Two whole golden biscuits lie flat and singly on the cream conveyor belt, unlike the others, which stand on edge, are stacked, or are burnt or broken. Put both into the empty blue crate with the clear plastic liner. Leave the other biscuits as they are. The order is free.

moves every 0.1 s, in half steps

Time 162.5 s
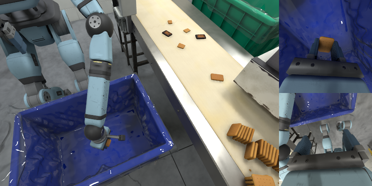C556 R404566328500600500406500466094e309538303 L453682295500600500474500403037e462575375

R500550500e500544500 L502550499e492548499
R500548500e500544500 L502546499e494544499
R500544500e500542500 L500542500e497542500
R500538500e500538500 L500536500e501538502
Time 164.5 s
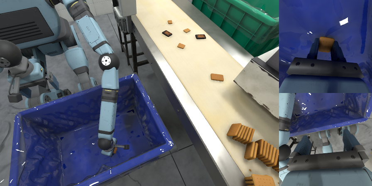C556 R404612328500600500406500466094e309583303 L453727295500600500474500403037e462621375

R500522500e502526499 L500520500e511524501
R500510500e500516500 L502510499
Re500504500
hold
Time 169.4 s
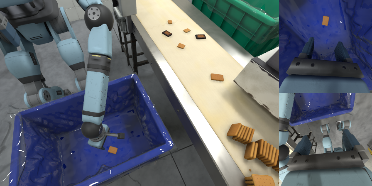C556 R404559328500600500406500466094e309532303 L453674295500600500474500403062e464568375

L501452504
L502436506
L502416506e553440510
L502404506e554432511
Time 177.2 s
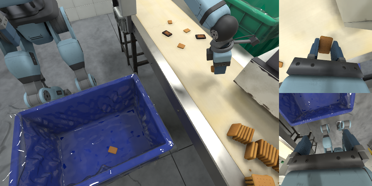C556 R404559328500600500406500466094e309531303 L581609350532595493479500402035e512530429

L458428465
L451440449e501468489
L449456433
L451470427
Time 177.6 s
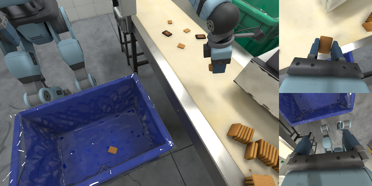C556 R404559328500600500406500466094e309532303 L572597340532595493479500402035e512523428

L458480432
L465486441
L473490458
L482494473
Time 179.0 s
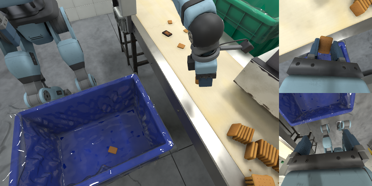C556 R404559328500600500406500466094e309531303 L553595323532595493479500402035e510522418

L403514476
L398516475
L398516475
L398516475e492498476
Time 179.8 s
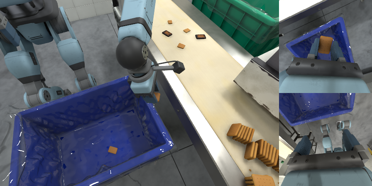C556 R404559328500600500406500466094e309531303 L508601312532595493479500402035e506522408

L398514475e479502456
L398516475e475500451
L396514474
L398516475
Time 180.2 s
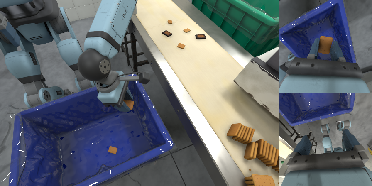C556 R404559328500600500406500466094e309532303 L485605307532595493479500402035e500523398

L398518475e464514444
L399526474e460516445
L402534474e455522441
L407546478e453528445
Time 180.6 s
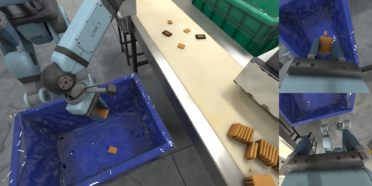C556 R404558328500600500406500466094e309531303 L466609302532595493479500402035e492527385

L415558477e450538448
L425568477e447540450
L434580483
L446590486
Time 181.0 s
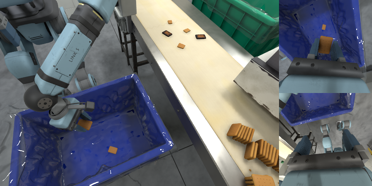C556 R404559328500600500406500466094e309532303 L446625297532595493479500402035e480536374

L457596487
L470600490e447564477
L478604491e448560482
L485604494e446564486
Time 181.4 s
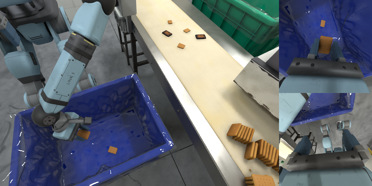C556 R404559328500600500406500466094e309531303 L438648294532595494479500402035e468550369

L490602493e445566491
L492592493e446560496
L492578496
L496554498
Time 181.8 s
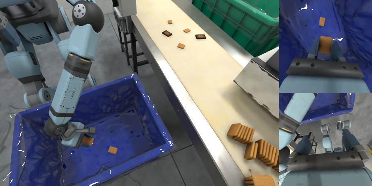C556 R404559328500600500406500466094e309531303 L436668293532595494479500402035e456564368

L499534498
L500516497
L500506500
hold
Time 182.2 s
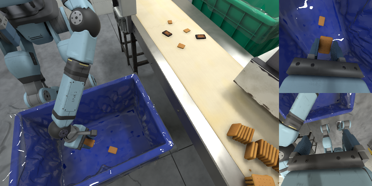C556 R404559328500600500406500466094e309531303 L436673292532595493479500402035e453568368

hold
hold
R500506500e500506500 L500504500e500502497
R500514500e500516500 L500514500e499512498
R500524500e500526500 L500526500e499524498
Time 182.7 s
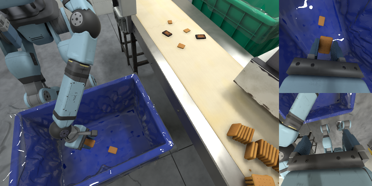C556 R404560328500600500406500466094e309533303 L436674292532595493479500402035e453569368

R500534500e500534500 L500536500e499534498
R500544500e500540500 L500542500e497542500
R502548499e500542500 L500546500e493546500
R500542500e500540500 L500544500e496542501
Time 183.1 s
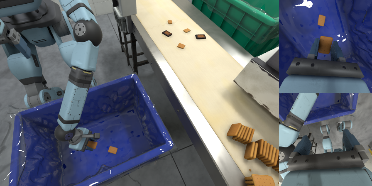C556 R404571328500600500406500466094e309541303 L436685293532595493479500402035e452577368

R500538500e500538500 L500538500e500540500
R500538500e500538500 L502536499e500538500
R500538500e500536500 L500536500e500536500
R500536500e500536500 L500536500e502536499
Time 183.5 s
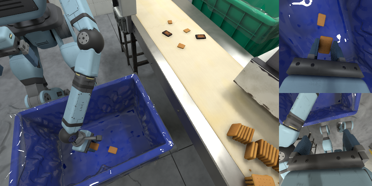C556 R404579328500600500406500466094e309550303 L436693292532595493479500402035e452586368

R500538500e500538500 L500538500e502538499
R500540500e500540500 L500542500e500542500
R500540500e500540500 L500540500e500540500
R500536500e500538500 L500536500e502538499
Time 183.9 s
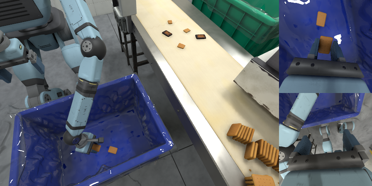C556 R404588328500600500406500466094e309559303 L436702292532595493479500402035e452595368

R500538500e500540500 L502538499e500538500
R500538500e500540500 L500538500e500540500
R500540500e500538500 L500540500e500540500
R500540500e500540500 L500540500e500540500
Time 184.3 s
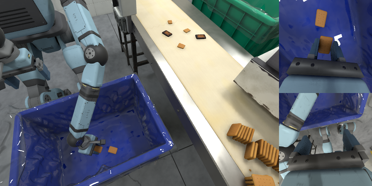C556 R404595328500600500406500466094e309567303 L436709292532595493479500402035e452603368

R500540500e500540500 L500540500e500540500
R500540500e500540500 L500540500e500540500
R500540500e500540500 L500540500e500540500
R500538500e500540500 L500538500e502538499
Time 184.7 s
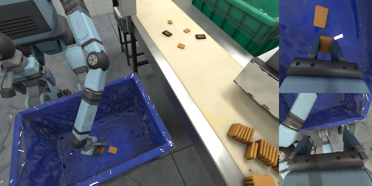C556 R404606328500600500406500466094e309576303 L436719292532595493479500402035e452612368

R500540500e500540500 L500538500e500540500
R500536500e500538500 L500536500e500538500
R500530500e500534500 L500532500e504532499
R500522500e502528499 L500522500e509526498
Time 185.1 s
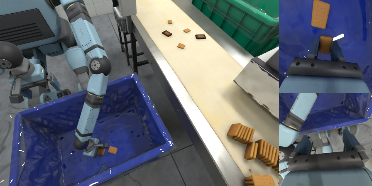C556 R404612328500600500406500466094e309584303 L436726292532595493479500402035e452620368

R500512500 L500512500e507514500
hold
hold
hold
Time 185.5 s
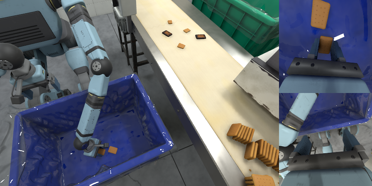C556 R404614328500600500406500466094e309586303 L436727292532595493479500402035e453622368

hold
hold
L500500500500500500525
hold
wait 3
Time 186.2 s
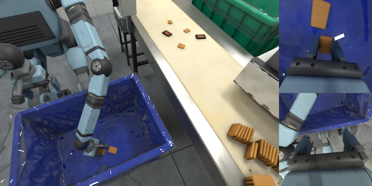C556 R404614328500600500406500466094e309587303 L436727292532595493479500402050e453622368

hold
hold
hold
L501494502
L501482502
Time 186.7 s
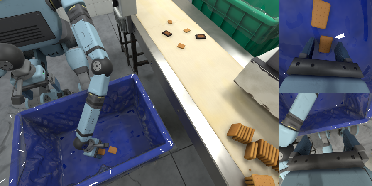C556 R404614328500600500406500466094e309587303 L436726293532595493479500402060e454622368

L501462502
L500442503
L500424503e542448498
L502410503e547436499
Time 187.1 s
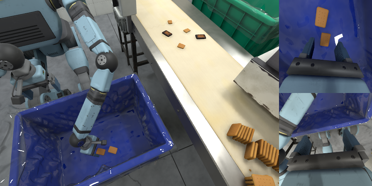C556 R404614328500600500406500466094e309587303 L436712293532595493479499402060e461614368

L502400503e547434502
L502396506e545436506
L502394506e540438507
L501394504e536438508
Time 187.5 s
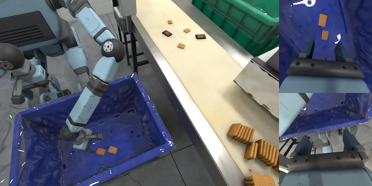C556 R404614328500600500406500466094e309587303 L436689294532595493479499402060e471599369

L501396504e532440508
L501396504e527442509
L504396505e526442510
L501394504e523440510
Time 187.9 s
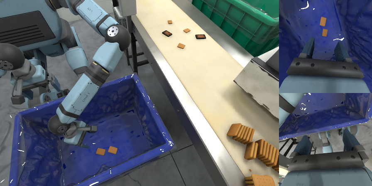C556 R404614328500600500406500466094e309586303 L437666295532595493479499402060e478586372

L501396504e517444509
L501396504e519446511
L502404503e517450512
L501420504e509458508
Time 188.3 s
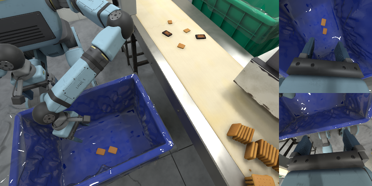C556 R404614328500600500406500466094e309587303 L437644296531595493479500402060e482574374

L501434502e508466507
L500456503e504478505
L500476500e501488502
L500494500
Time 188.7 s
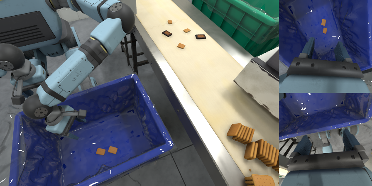C556 R404614328500600500406500466094e309587303 L437636297532595493479500402060e483569376

hold
hold
hold
hold
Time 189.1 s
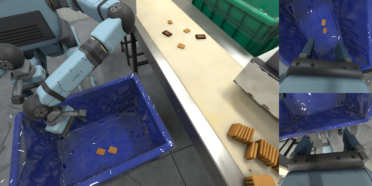C556 R404614328500600500406500466094e309586303 L437636297532595493479500402060e484569376

hold
hold
hold
hold
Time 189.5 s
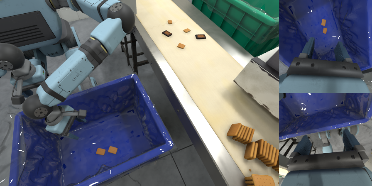C556 R404614328500600500406500466094e309586303 L437636297532595493479500402060e484569376

done
